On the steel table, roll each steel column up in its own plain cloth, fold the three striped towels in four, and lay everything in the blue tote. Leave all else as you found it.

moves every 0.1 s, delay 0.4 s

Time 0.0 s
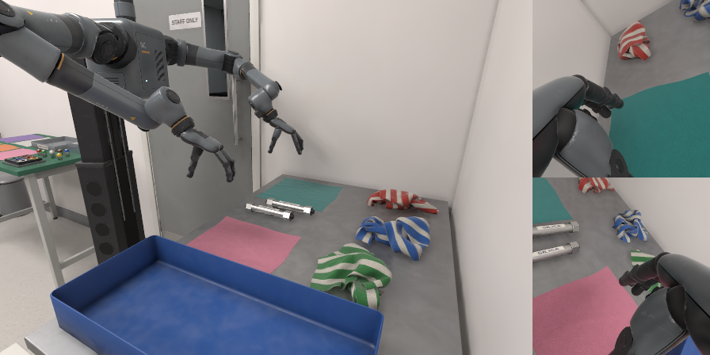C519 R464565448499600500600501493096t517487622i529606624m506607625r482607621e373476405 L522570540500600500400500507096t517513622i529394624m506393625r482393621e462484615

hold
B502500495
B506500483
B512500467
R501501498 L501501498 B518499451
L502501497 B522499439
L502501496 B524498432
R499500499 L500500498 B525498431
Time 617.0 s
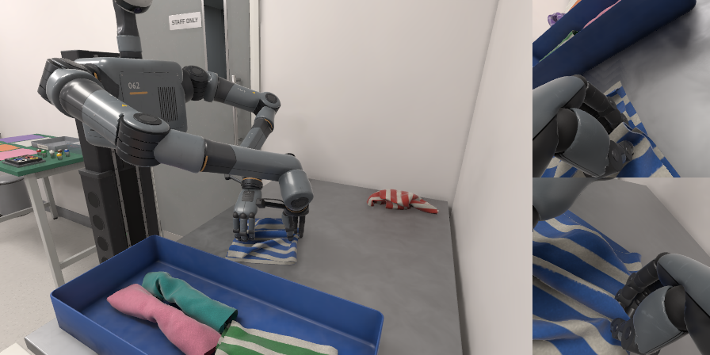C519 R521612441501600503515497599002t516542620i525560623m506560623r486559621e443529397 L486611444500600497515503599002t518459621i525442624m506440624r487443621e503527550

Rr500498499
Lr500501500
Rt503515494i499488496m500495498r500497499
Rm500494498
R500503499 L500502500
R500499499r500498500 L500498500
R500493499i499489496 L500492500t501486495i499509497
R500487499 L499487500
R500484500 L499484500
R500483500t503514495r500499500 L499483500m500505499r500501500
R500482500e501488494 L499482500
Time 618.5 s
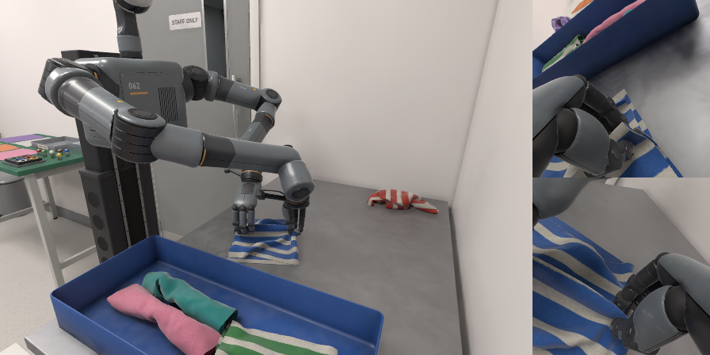C519 R521604441501600503514497599000t516542621i525559624m506559624r487555621e442524393 L486603445500600497515503599001t518459622i525442624m506441624r487444621e505522552

R499475496500503499500 L499475500500502499500
R499476495500502499500 L499475499500503499500
R499477494500502499500e496484491 L499477499500503499500
R499479494499503499500e495484491 L499479499500502499500
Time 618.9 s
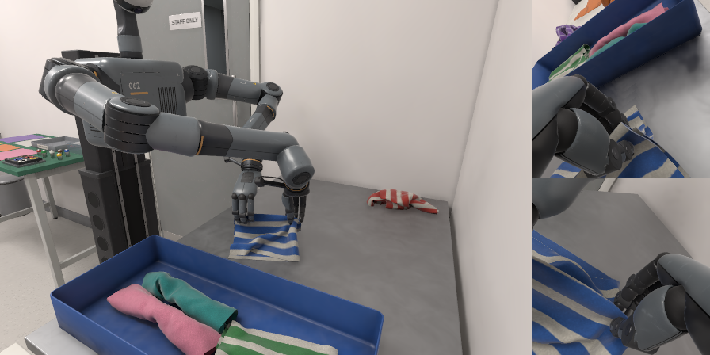C519 R522596440502600502516498599000t516543622i525559624m506559624r487555621e441520390 L486595444501600497517503599001t518459622i525442624m506441624r487445621e506517552

R498481493499505499500 L499481498499504499500
R497484491499507499500 L499483498498508499500
R496485487499509498500 L499484496498509499500
R495486483499509498500 L498485494499509499500
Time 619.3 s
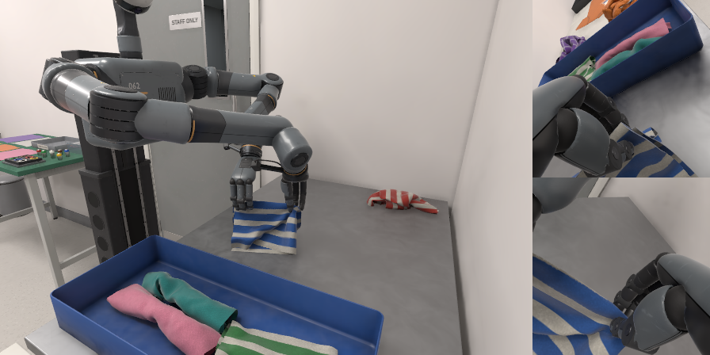C519 R521584438504600501520498598000t516543622i525559624m506559624r487554621e437512384 L486583444502600496521503598001t518459622i525442624m506441624r487445621e507506553

R494487480499509498500 L498487493499509499500
R493487479499509498500 L499488493498510499500
R493489477498509498500e482486486 L499488492498510499500
R493490476498509498500e482486489 L498489492499509499500
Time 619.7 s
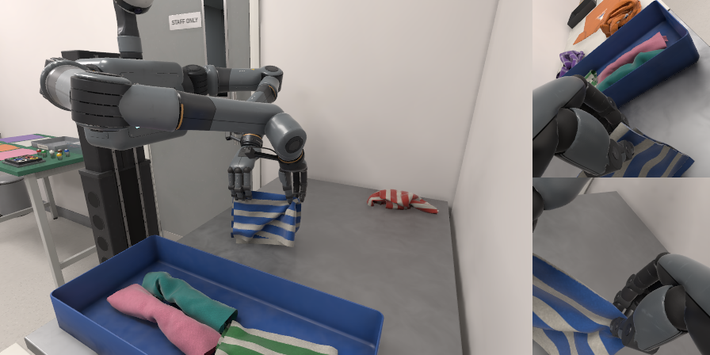C519 R520577433506600499531499595000t516543622i525559624m506559624r487554621e432507378 L485576443503600493531505595001t518459622i525442624m506441624r487445621e507499551

R495494484499506499500e488493492 L499494494499505499500
R497498493e495498497
Re500498500
L500499501500500500500
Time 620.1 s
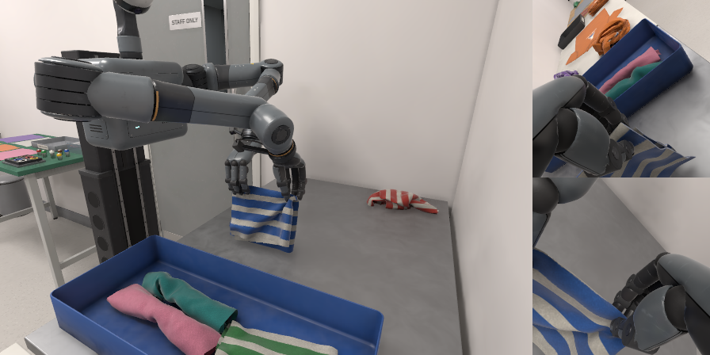C519 R518572425509600496542500591000t516543622i525559624m506559624r487554621e426503373 L485571440504599490543507590001t518459622i525442624m506441624r487445621e507495548

L500499501
hold
hold
hold
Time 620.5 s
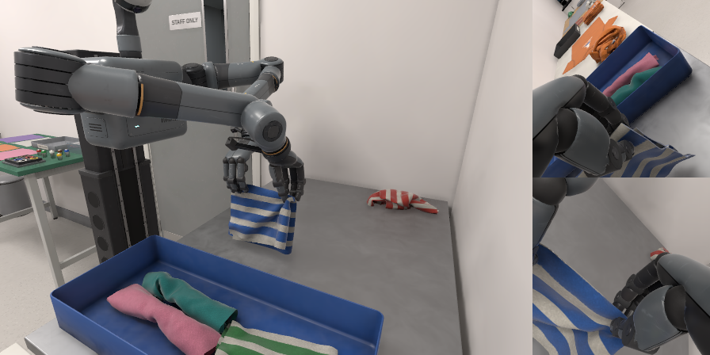C519 R516571420510599495547500588000t516543622i525559624m506559624r487554621e422501371 L485570438504599489547507588001t518459622i525442624m506442624r487445621e508494547

hold
hold
hold
R500500500
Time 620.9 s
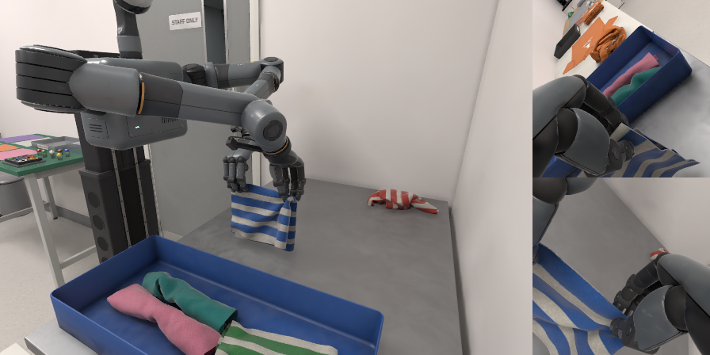C519 R516571420510599495547500588000t516543622i525559624m506559624r487554621e422501371 L485570438504599489547507588001t518459622i525442624m506442624r487445621e508494547

hold
hold
hold
hold
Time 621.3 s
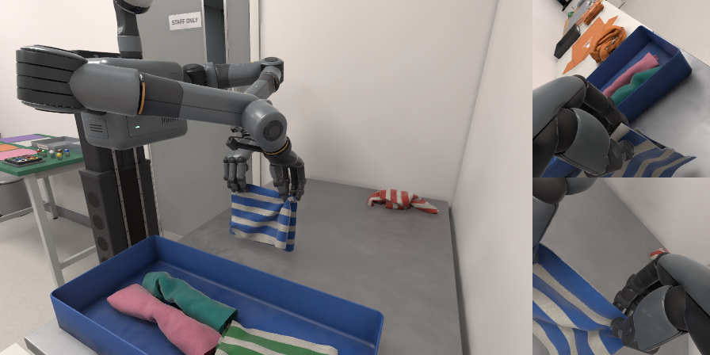C519 R516571421509599495547500588000t516543622i525559624m506559624r487554621e422501371 L485570438504599489547507588001t518459622i525442624m506442624r487445621e508494547

hold
hold
hold
hold
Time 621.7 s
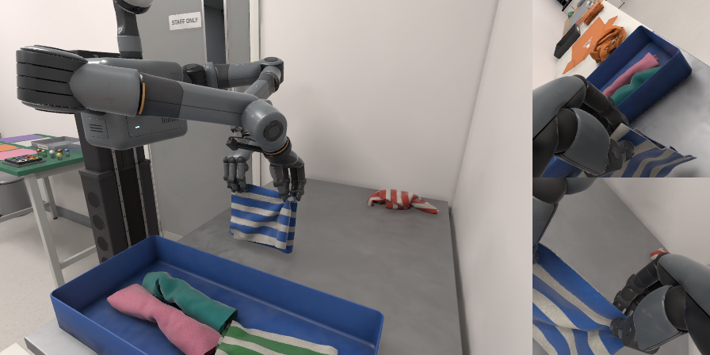C519 R516571421509599495547500588000t516543622i525559624m506559624r487554621e422501371 L485570438504599490547507588001t518459622i525442624m506442624r487445621e508494547

hold
hold
R493495487 L493495487
R486490474 L486490475499501501500
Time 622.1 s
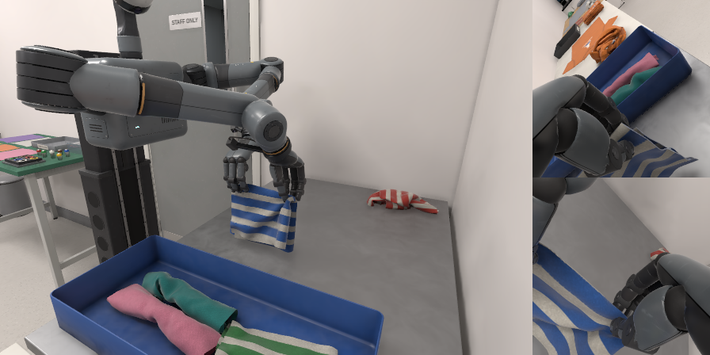C519 R516571420509599495547500588000t516543622i525559624m506559624r487554621e422501371 L485570438504599490547507588001t518459622i525442624m506442624r487445621e508494547

R483488468500500499500 L483487469e504498471
R483489468 L483487468498500500500e503499472
R484488469500500499500 L484488469e502500472
R484488471 L484488471498500501500e500499471
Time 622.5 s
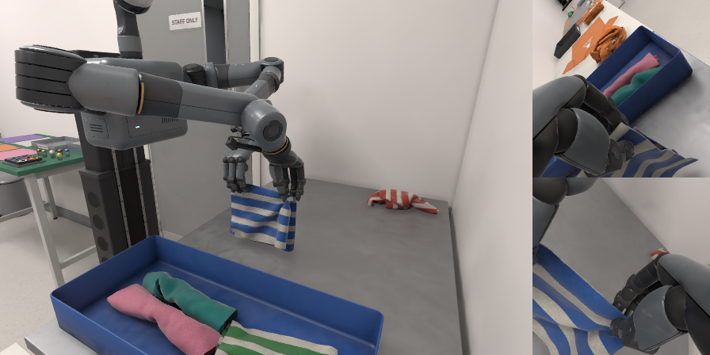C519 R515569417509599495547500588000t516543622i525559624m506559624r487554621e418500369 L483569435504599489548508588001t518459622i525442624m506442624r487445621e509495542

R484488471 L484487471498500501500e499501471
R484489469499500500500 L484487470498500501500e498501472
R484488468 L484488469498500501500
R483488469 L483488470498500501500
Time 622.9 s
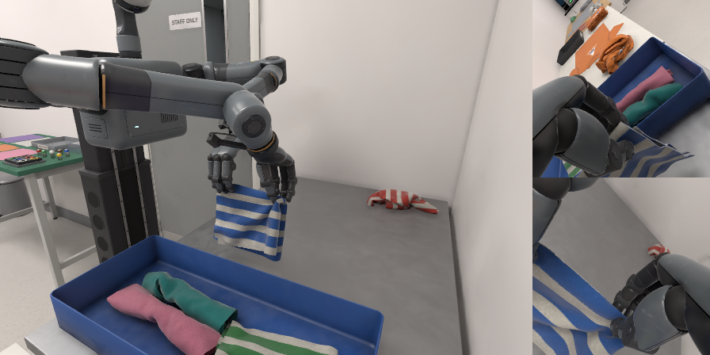C519 R507564403511599495547499588000t516543622i525559624m506559624r487554621e408498365 L476563421503599488548509587001t518459622i525442624m506442624r487445621e510494529

R484488470500500500500 L484487470
R485489472500500499500 L485488473498500501500
R491493482 L491493483
R497498494
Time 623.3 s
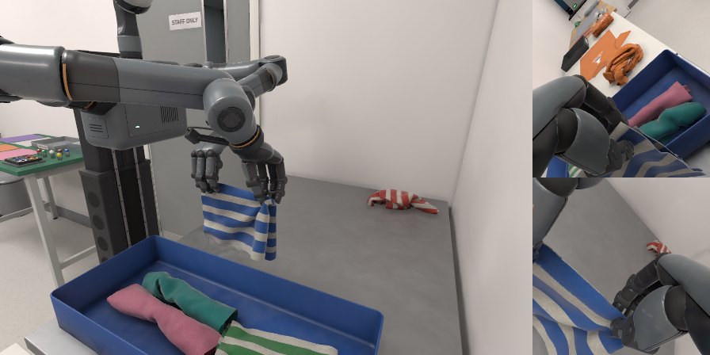C519 R501559390512599494547500588000t516543622i525559624m506559624r487554621e399496363 L469558407502599485548512587001t518459622i525442624m506442624r487445621e509494516

L500500501
hold
hold
hold
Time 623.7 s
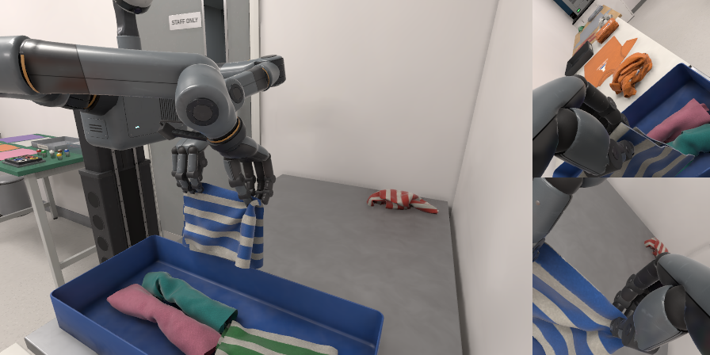C519 R495555380513599494547499588000t516543622i525559624m506559624r487554621e394495362 L464554397501599484548514587001t518459622i525442624m506442624r487445621e507495509

hold
hold
hold
hold
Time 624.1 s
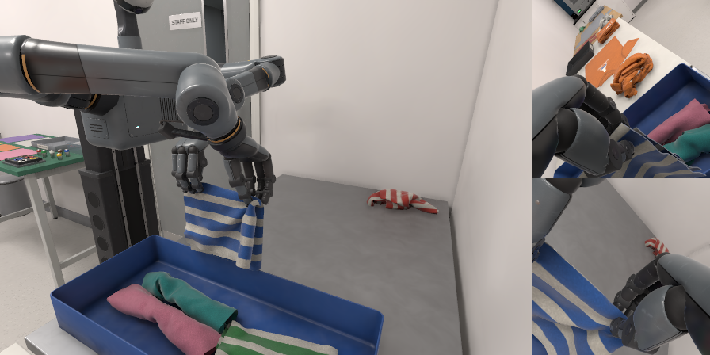C519 R496555381513599494547500588000t516543622i525559624m506559624r487554621e394495362 L465554398501599483548514587001t518459622i525442624m506442624r487445621e507495509

hold
B504500500
B514500500
B527500500
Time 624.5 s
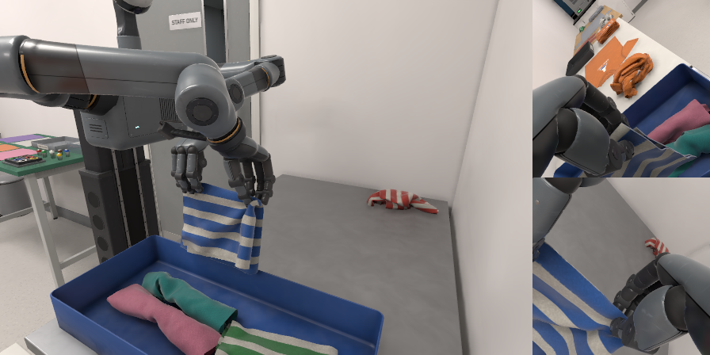C519 R496556381513599494547500588000t516543622i525559624m506559624r487554621e394495362 L464554398501599483548514587001t518459622i525442624m506442624r487445621e507495509

B539500501
B549500501
B555500501
B557500501
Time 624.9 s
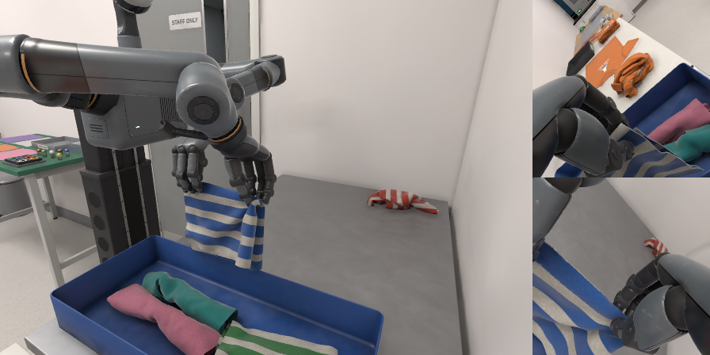C519 R497555380513599494547499588000t516543622i525559624m506559624r487554621e396495361 L466554397501599483548514587001t518459622i525442624m506442624r487445621e509495508

B555500501
B550500501
B542500500
B531500500
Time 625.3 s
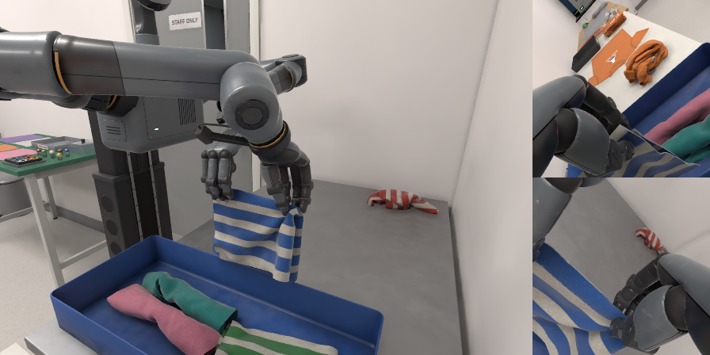C519 R516556370513599494547500588000t516543622i525559624m506559624r487554621e414495352 L485555388501599483547514587001t518459622i525442624m506442624r487445621e527495499

B518500500
hold
hold
hold
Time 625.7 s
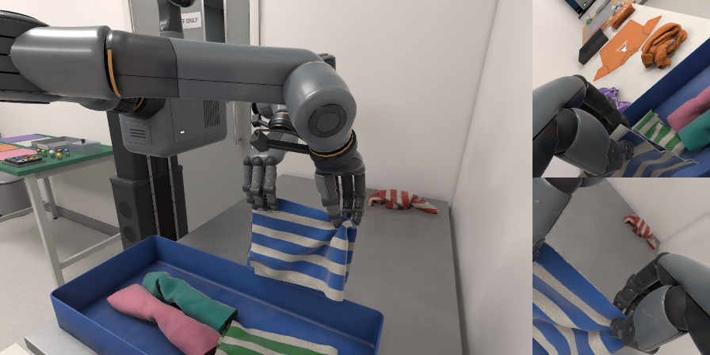C519 R536556360512599494547499588000t516543622i525559624m506559624r487554621e434495341 L504555377500599483547514587001t518459622i525442624m506442624r487445621e546495489

hold
hold
hold
hold
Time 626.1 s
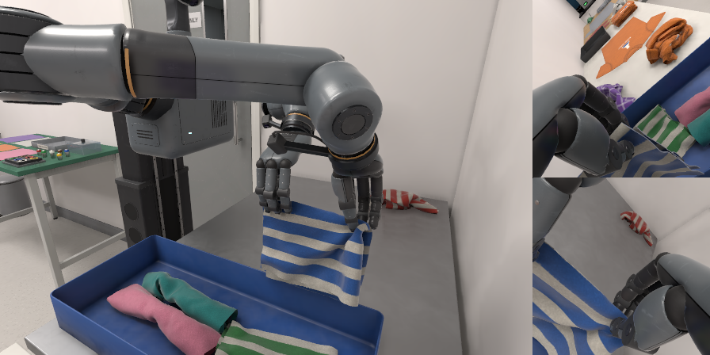C519 R539555358513599494547499588000t516543622i525559624m506559624r487554621e438495339 L507554376501599483547514587001t518459622i525442624m506442624r487445621e550495487

hold
hold
hold
hold
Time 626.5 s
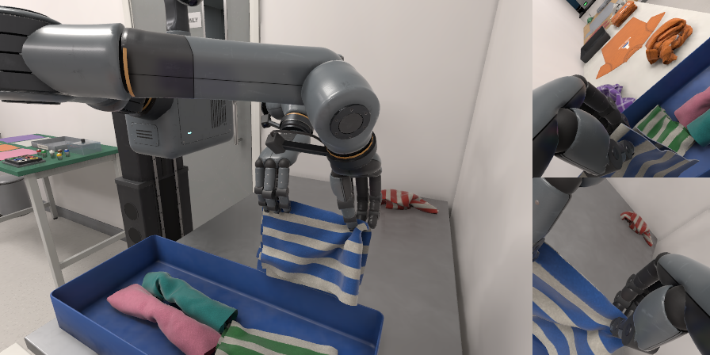C519 R539556358513599494547499588000t516543622i525559624m506559624r487554621e438495339 L508555375501599483547514587001t518459622i525442624m506442624r487445621e550495487

hold
hold
hold
hold
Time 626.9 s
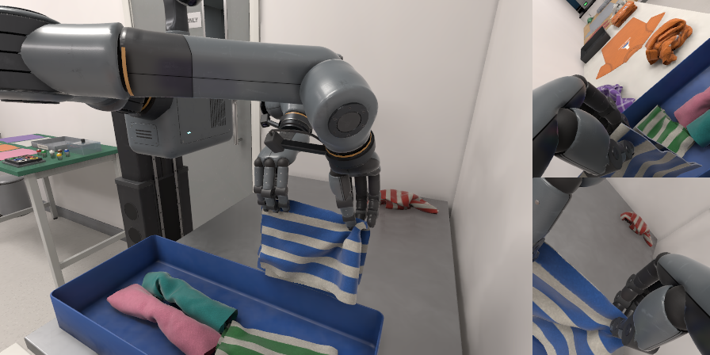C519 R539556358513599494547499588000t516543622i525559624m506559624r487554621e438495339 L508554375501599483547514587001t518459622i525442624m506442624r487445621e550495487

R493500486 L493500485499500501500
R487500471 L486500471498500501500
R484501464 L483501465498501501500
R484502465 L483502466498501501500
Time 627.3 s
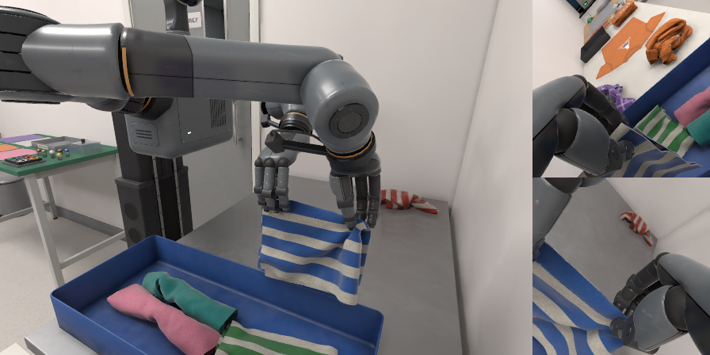C519 R539555358513599494547499588000t516543622i525559624m506559624r487554621e438495339 L508554376501599483547514587001t518459622i525442624m506442624r487445621e550495487

R485502469 L484502469497500501500
R487502471 L486501471497500501500e485504474
R487503473e496498500 L486502473497500501500
R487504473500501501500 L486503473497500501500
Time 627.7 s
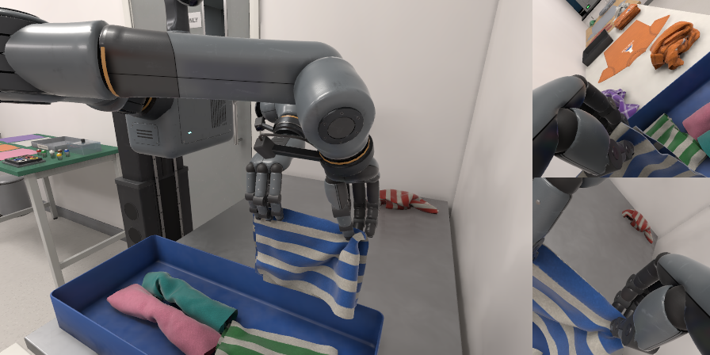C519 R535556348513599494547500588000t516543622i525559624m506559624r487554621e434495339 L503555366499598482548517586001t518459622i525442624m506442624r487445621e547497478

R487504473 L486504474497500502500
R488505475 L486505475497500502500
R488507477 L487507477497500501500
R489510479 L488510479
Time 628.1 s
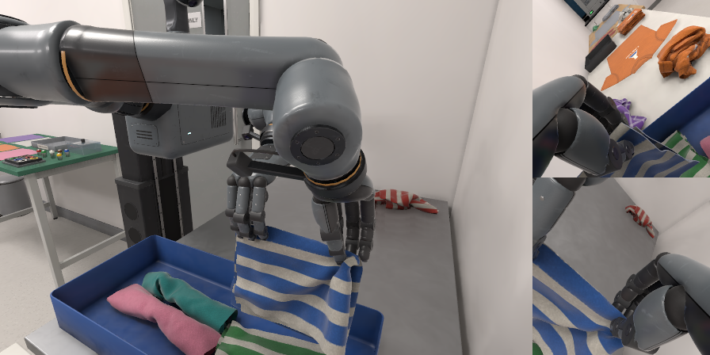C519 R528557335513599494547499588000t516543622i525559624m506559624r487554621e431496339 L497556353498598479548520586001t518459622i525442624m506442624r487445621e540500466

R490515480 L488515480498501500500
R490519481 L488519481498501501500
R491523482 L489523482498500501500e480511485
R493523484 L491523484e479503485
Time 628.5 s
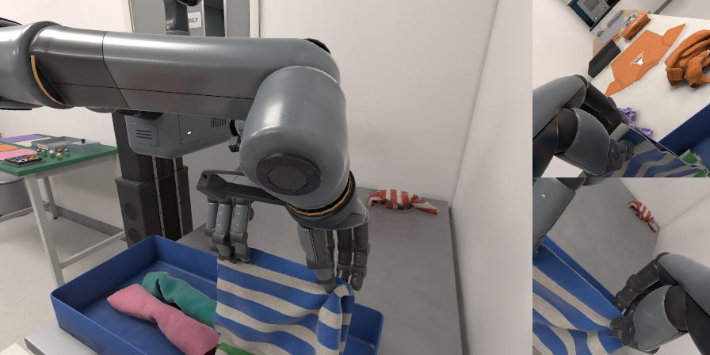C519 R522560323512599494547500588000t516543622i525559624m506559624r487554621e430497338 L491559340495597475547524585001t518459622i525442624m506442624r487445621e531505456

R496514491 L494514491498500500500e487500490
R499504497 L497504497
hold
hold
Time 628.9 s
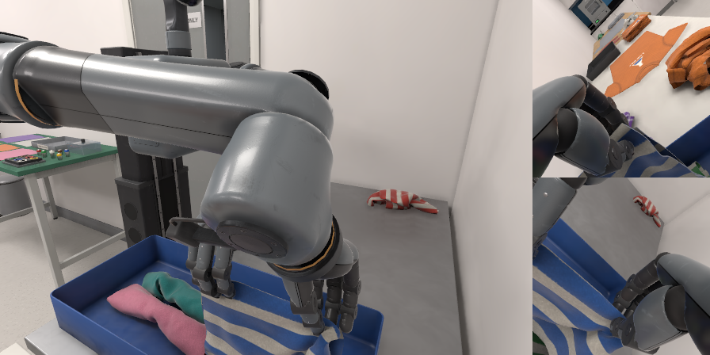C519 R518567316512599494547500588000t516543622i525559624m506559624r487554621e430500338 L487566333494596473548526584001t518459622i525442624m506442624r487445621e525509450

hold
hold
hold
hold
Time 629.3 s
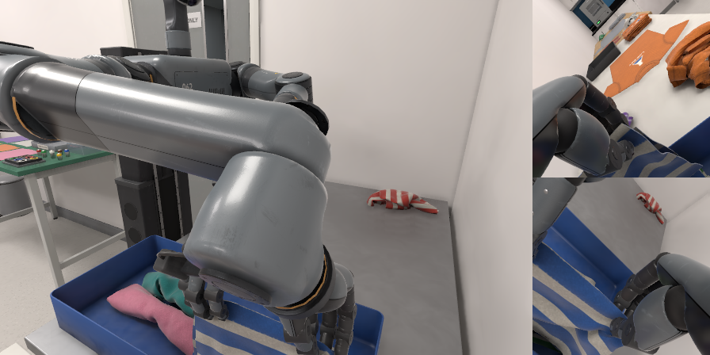C519 R517571313512599494547500588000t516543622i525559624m506559624r487554621e431502338 L486570330494596472548527584001t518459622i525442624m506442624r487445621e522509448

hold
hold
hold
hold
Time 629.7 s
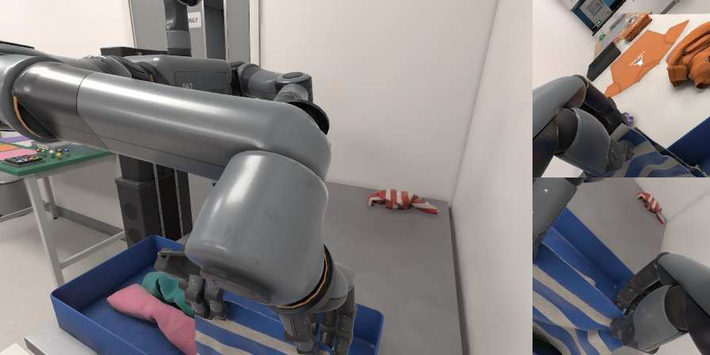C519 R517571313512599494547500588000t516543622i525559624m506559624r487554621e431502338 L486570330494596472548528584001t518459622i525442624m506442624r487445621e522509448

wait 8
R502504503499500500500 L500504503501500500500
R504509505498500500500 L501509505
R505510507498500501500 L502511507501500500500
R506510509498500501500 L503510508
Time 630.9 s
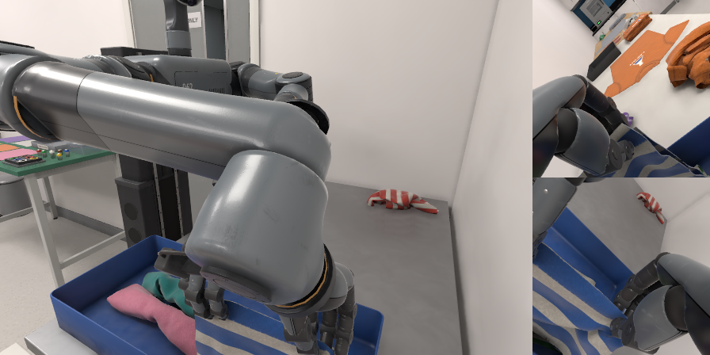C519 R517571313512599494547500588000t516543622i525559624m506559624r487554621e431502338 L486570330494596472548528584001t518459622i525442624m506442624r487445621e522509448

R507509511498501501500 L504509510501500499500
R507508514498501501500e503498499 L505509513
R509507516498500501500 L507508515501500500500
R510507517497500501500 L508508517
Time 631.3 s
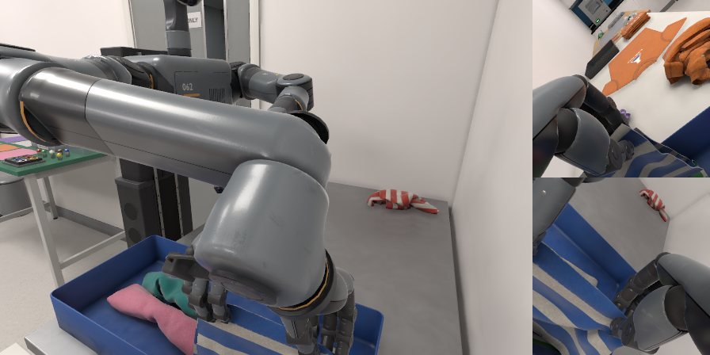C519 R518574315511599491547503588000t516543622i525559624m506558624r487554621e432503338 L487573332495596473547526584001t518459622i525442624m506442624r487445621e523511449

R511508518 L509508518501500500500
R510509517498501501500 L508509517
R509510516498501501500 L507511516501500499500e510501509
R509512516498500500500 L507512515502500499500e508501508
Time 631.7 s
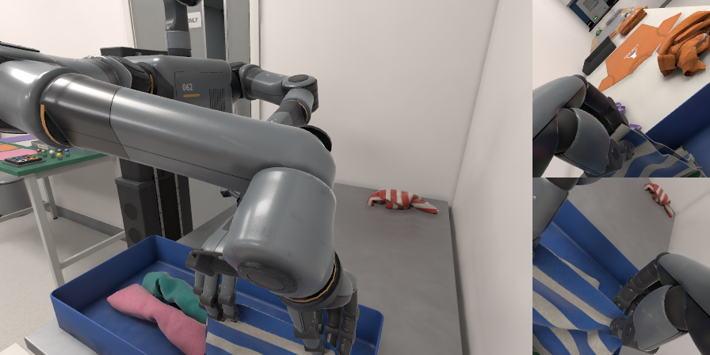C519 R521578321509599488548506588000t516543622i525559624m506558624r487554621e433502338 L489577338495596474547525584001t518459622i525442624m506442624r487445621e528511453

R509514515498500501500 L507513514e508505510
R509515515497500501500 L507515515501500500500e508507510
R508515514 L507516514502500499500e506508509
R507515513498500501500 L506516513e505507508
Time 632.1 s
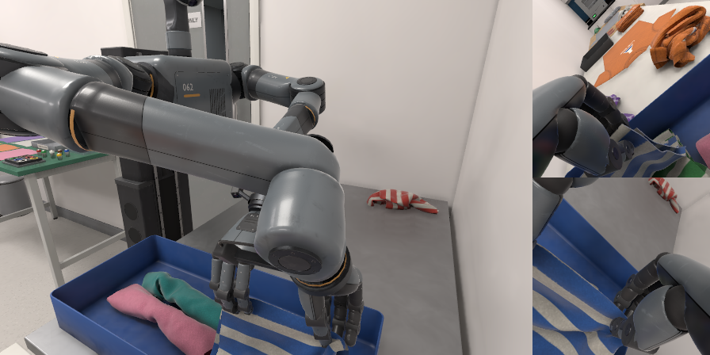C519 R524582327507599485549509587000t516543622i525559624m506558624r487554621e434503338 L493581344496597475547524585001t518459622i525442624m506442624r487445621e532512457

R506515511498501501500 L504516511e504507507
R506516510 L504516510501500499500e503508506
R505516509499500500500 L504516509502500499500e501510504
R505516509498500500500 L504517508502500499500e500509503
